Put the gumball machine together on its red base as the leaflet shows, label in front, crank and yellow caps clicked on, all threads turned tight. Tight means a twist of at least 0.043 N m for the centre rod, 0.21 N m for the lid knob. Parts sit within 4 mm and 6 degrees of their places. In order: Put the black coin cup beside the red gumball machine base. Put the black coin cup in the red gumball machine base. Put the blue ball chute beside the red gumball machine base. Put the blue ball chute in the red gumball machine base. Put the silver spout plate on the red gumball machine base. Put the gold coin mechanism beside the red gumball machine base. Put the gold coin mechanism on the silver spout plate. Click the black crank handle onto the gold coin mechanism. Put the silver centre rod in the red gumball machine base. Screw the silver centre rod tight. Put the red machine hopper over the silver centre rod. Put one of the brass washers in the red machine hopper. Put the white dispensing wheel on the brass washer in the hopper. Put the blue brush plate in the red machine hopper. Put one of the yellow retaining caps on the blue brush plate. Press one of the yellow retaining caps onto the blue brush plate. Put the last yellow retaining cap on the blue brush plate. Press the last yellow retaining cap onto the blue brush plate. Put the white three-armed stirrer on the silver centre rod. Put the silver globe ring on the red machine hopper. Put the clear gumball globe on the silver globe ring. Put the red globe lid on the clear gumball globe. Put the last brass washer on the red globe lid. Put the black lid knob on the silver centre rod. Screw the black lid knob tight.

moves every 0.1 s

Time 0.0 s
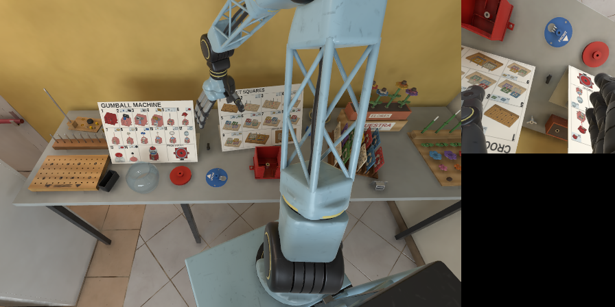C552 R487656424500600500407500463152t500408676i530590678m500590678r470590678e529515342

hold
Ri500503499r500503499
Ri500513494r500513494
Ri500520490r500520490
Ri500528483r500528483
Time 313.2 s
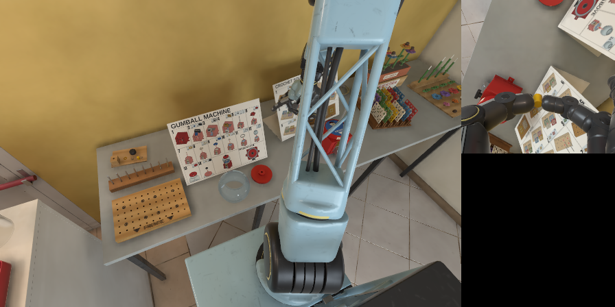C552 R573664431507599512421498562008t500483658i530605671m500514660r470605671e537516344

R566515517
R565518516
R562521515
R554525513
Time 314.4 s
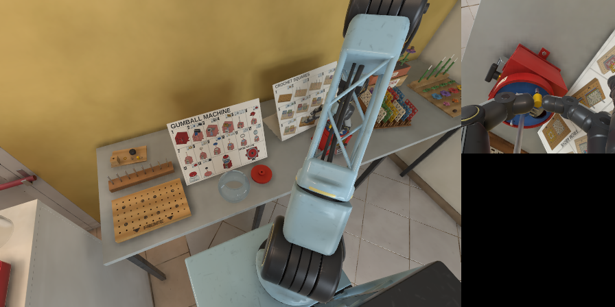C552 R616693440508599512421499562008t500483658i530605671m500514660r470605671e565540367

hold
R500505500
R501509500499500500500
R501510500
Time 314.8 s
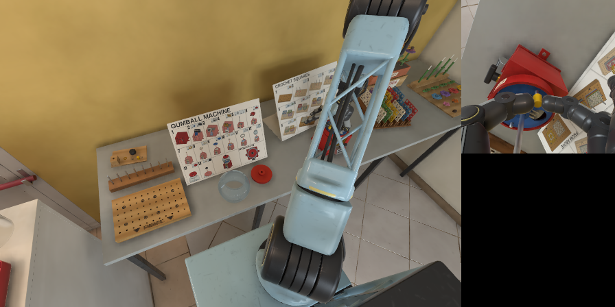C552 R617695440508599512421499562008t500483658i530605671m500514660r470605671e566541368

R501508500
hold
hold
hold
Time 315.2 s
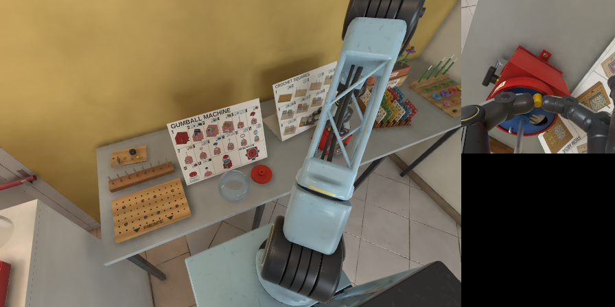C552 R617697440508599511421499562008t500483658i530605671m500514660r470605671e566542369

Rt500501499m500498499
Rt500499500m500499500
Rm500501500
Rt500499500
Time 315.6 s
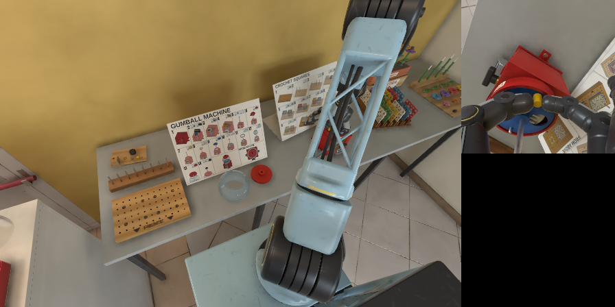C552 R617697440508599511421499562010t500482658i530605671m500515660r470605671e566542369

Rt500499500m500502500
Rt500498500
Rt500497500m500502500
Rt500498500i500504497m500502500r500505497
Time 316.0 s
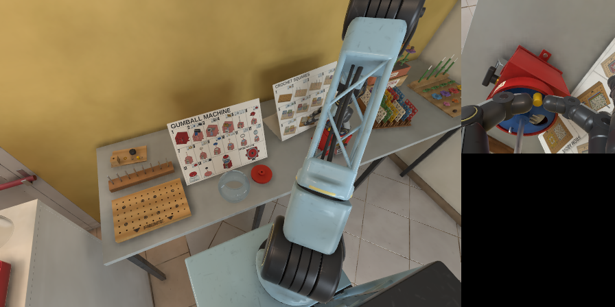C552 R617697440508599511421499562013t500480658i530605671m500517660r470605671e566542369

Ri500512492r500512492
Ri500514490r500514490
R500499500i500512491m500501500r500513491
R500497500i500508493r500509493
